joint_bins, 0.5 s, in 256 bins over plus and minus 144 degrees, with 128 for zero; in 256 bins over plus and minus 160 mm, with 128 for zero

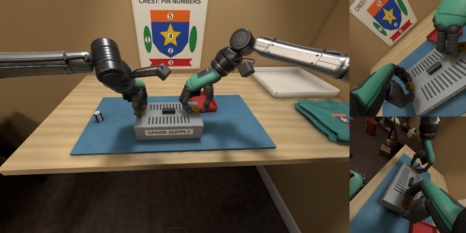R joints 105 43 -93 86 121 -67 -47, 532 -97 100, 0 -2 -100, 8 100 -2, 32, tips 16 23 125, 24 70 125, 6 70 125, -10 41 59, -22 41 53. L joints 118 42 -105 111 68 -70 72, 531 85 99, 0 0 -100, -100 5 0, 28, tips 14 -25 123, 23 -69 124, 6 -67 125, -10 -43 56, -22 -42 51. Torso joints 234. Base. Head -3 33. Camera 148 -5 394, 76 -4 -65, -5 -100 1

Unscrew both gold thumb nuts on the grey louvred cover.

142 131 113 146 98 140 195 86 128 128 128 128 128 128 128 128 128 128 128 131 128 128 130 122 133 133 119 157 141 64 84 129 128 129 128 127 128 128 125 128 128 130 134 128 129 132 129 128 128 128 128 128
